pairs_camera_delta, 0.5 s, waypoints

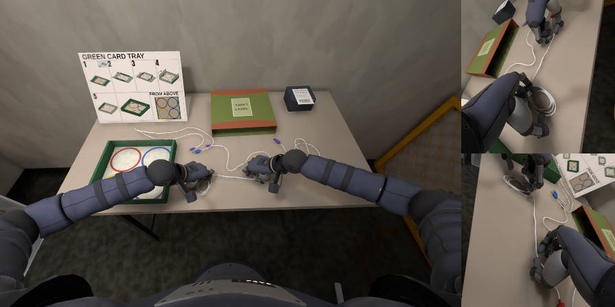R 93 101 747, -1 58 82, -85 -43 30, 3, tips 18 34 106, 18 59 108, 6 44 75, -10 40 66, -21 39 59. L -111 121 708, -4 61 79, -70 55 -45, 30, tips 16 -16 107, 16 -78 108, 7 -43 74, -10 -40 66, -21 -39 59. Base. Head 0 54. Camera 1462, 0 -58 -81

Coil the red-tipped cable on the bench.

R: position x=+1 y=+2 z=+2 rotation rx=-0.2 ry=+0.2 rz=-0.1 grip=+1 thumb thumb_x=+0 thumb_y=+0 thumb_z=+0 index index_x=+0 index_y=+1 index_z=+1 middle middle_x=+0 middle_y=+0 middle_z=-1 ring ring_x=+0 ring_y=+0 ring_z=+0 little little_x=+0 little_y=+0 little_z=+0 | L: position x=+1 y=-2 z=+0 rotation rx=-0.1 ry=+24.9 rz=+33.9 grip=-1 thumb thumb_x=+0 thumb_y=+0 thumb_z=+0 index index_x=-1 index_y=+0 index_z=+0 middle middle_x=+0 middle_y=+0 middle_z=+0 ring ring_x=+0 ring_y=+0 ring_z=+0 little little_x=+0 little_y=+0 little_z=+0 | base forward=+0 left=+0 turn_left=+0.0
